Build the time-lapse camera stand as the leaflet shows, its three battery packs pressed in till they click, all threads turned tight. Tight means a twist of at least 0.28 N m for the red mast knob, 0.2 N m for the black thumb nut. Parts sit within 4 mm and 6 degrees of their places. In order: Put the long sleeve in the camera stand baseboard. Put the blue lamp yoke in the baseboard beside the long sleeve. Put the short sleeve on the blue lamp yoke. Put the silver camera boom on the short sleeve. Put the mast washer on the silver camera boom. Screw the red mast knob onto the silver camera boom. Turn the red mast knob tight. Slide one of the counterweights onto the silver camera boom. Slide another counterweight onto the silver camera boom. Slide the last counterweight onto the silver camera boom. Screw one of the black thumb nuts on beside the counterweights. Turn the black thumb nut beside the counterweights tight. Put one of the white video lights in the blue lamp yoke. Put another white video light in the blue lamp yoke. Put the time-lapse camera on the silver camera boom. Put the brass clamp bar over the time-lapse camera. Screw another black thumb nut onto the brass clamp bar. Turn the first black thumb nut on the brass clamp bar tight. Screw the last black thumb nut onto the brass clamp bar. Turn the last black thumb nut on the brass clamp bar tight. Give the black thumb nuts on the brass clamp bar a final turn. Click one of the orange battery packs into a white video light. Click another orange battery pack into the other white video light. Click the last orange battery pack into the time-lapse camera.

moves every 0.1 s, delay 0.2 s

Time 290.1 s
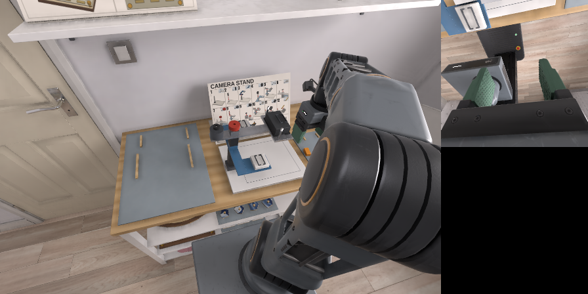C550 R565598343500600500596500526069e532534266 E485550

R499500500 B483499548
B480499555
B477499561
B475498568
B473498573
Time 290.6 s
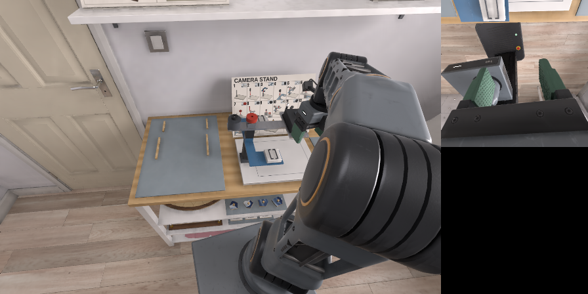C550 R565598343500600500596500526069e532534267 E485550

B472498576
R500500500 B471498578
B470498581
B470497581
B471498579
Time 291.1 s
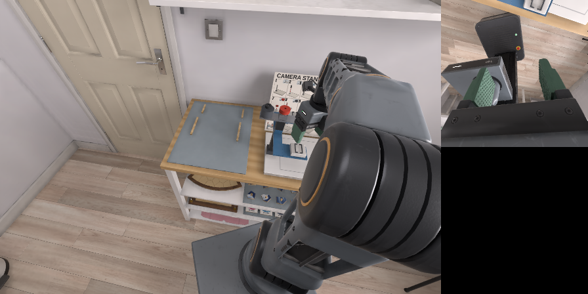C550 R565599343500600500596500526069e532534268 E485550

B472498575
B473498572
B475498569
B477498561
B479498554
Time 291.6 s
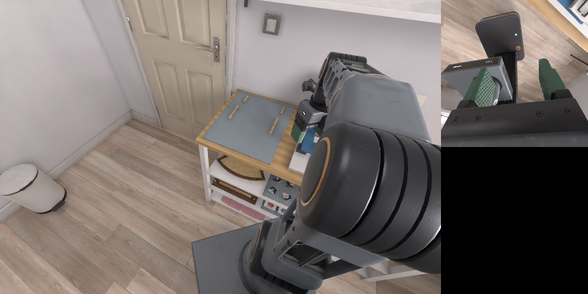C550 R565598343500600500596500526069e532534268 E485550

B482499546
B486499538
R501500501 B489499530
B493499520
B496499510
